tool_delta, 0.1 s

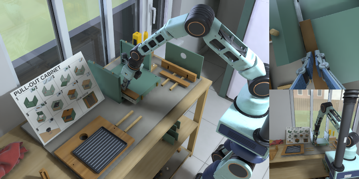R -55 995 1099, -26 94 22, 63 0 77, 8. Base. Camera 1119, 0 68 73, 100 0 0

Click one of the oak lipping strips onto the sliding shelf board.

R494499491500500500501
